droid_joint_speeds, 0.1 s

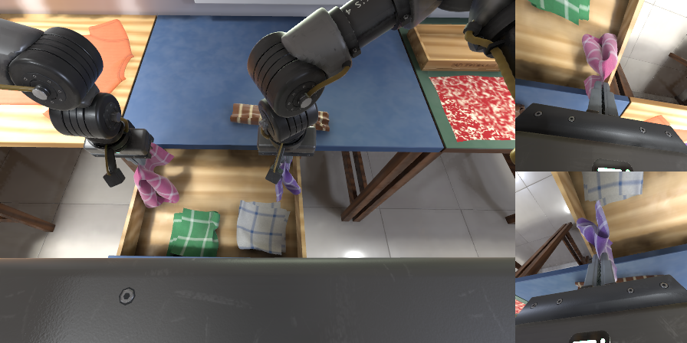R joints 104 -1 -118 119 -68 -8 31, 424 -66 845, 19 -9 -98, 8 99 -7, 3. L joints 103 38 -120 135 -71 -19 3, 419 278 845, 19 7 -98, 0 100 7, 2. Torso joints 680. Base. Head 0 62. Camera 115 0 1356, 47 0 -88, 0 -100 0

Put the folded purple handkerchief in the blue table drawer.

[-0.02, -0.08, 0.02, -0.11, -0.01, 0.04, 0.02, 0.95, 0.00, 0.00, 0.00, 0.00, 0.00, 0.00, 0.00, 0.97, 0.000, 0.000, 0.000, 0.00, 0.00, 0.00]
